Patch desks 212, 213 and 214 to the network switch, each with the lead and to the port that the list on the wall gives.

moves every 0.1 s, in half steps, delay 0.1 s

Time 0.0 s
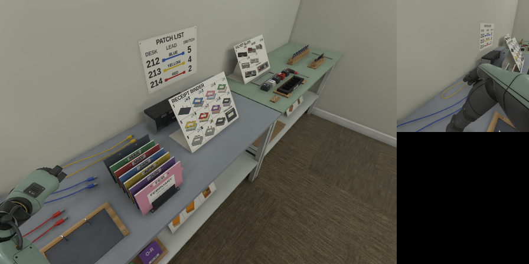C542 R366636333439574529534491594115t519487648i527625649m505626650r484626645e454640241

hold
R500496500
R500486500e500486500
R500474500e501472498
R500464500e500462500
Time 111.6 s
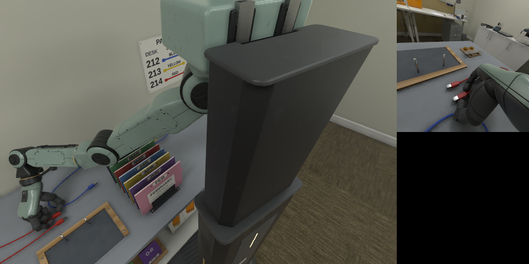C542 R357689335533595499485504401014t522533629i523579630m508552589r487548579e422617360

R503506504498500499500t500502500i500496501
R501506503t500503500i500496501
Rt500503500i500496501
Rt500503500i501496500
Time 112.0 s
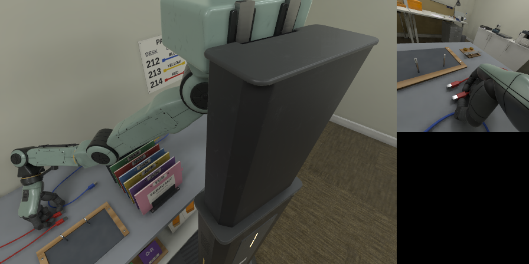C542 R357689335533594498485503401008t522536629i524574630m508552589r487548579e422616361

Rt500503500i501496500
R503506499t500503500i501496500
Rt499503501i499501501
Rt500502499i500498499
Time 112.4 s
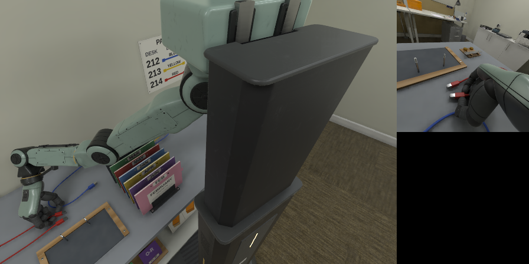C542 R357689335533594498485503401003t523539628i525569630m508552589r487548579e422616361

Rt501510495i502490495m500500497r500501497
Rt502517491i503483490m500500496r500500496
Rt502518491i503483490
Rt502520491i502482490m500500496r500500497
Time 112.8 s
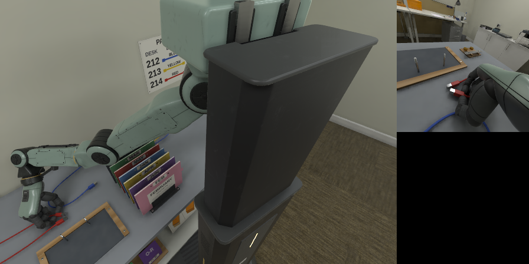C542 R357689335533594498485503401000t523541627i528567629m508553586r487548576e422616361

Rt502520490m500500496r500500497
R500500500i503481489m500500496r500500497
R499500502m500500496r500501497
R499498502m500500496r500501497
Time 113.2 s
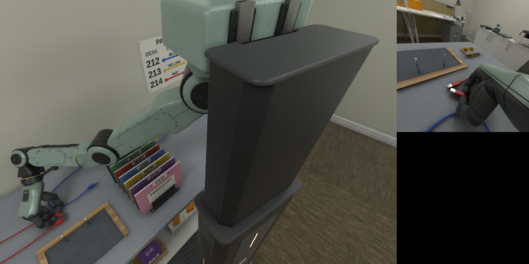C542 R358689335533594498485503401000t522542628i525567630m508553581r487548572e422617361

R500494500
R500492500t503519490i504482489m500501497r500501497
R502494501t502514493i503486492m500501497r500501497
Rt501510495i502490494m500501497r500501497
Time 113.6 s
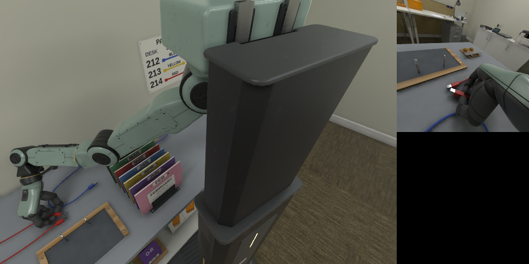C542 R357688335533594498485503401000t522542628i525567630m508553577r486550569e422617361

R500500500t501508496i502492495m500501498r500501498
Rm500501500r500502499
hold
hold
